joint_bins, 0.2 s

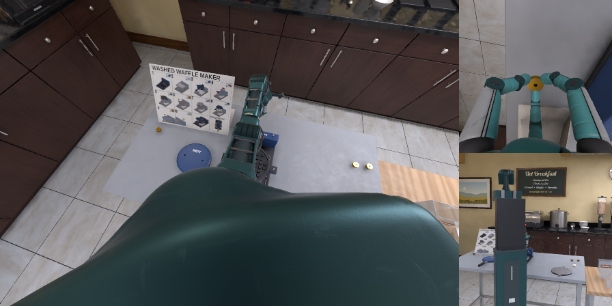R joints 31 50 46 -16 -59 -154, 591 -343 73, 0 -1 -100, -60 80 -1, 20, tips 0 -18 151, 16 9 151, -16 9 151. Torso joints 669. Base. Camera 89 -19 741, 41 -13 -90, -30 -95 0

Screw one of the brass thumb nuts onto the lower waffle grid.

128 128 130 128 126 127 9 128 128 128 128 128 128 128 128 128 144 128 128 128
